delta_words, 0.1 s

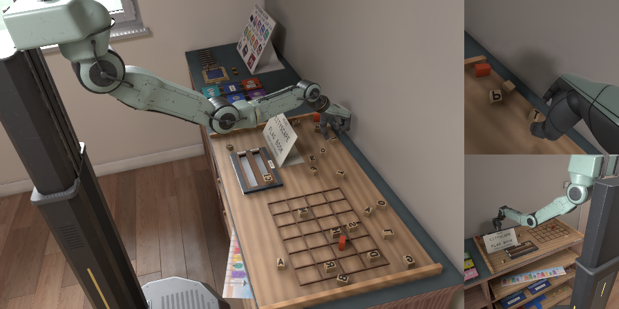R 299 906 1331, 0 100 0, 94 0 33, 29, tips 19 23 149, 20 90 150, 8 52 89, -13 49 80. Base. Camera 1802, -7 58 81, 99 12 0

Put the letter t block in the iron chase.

R down 13 tipaway 0 close 6t500504500i500495500m500500499r500500500 B500500500
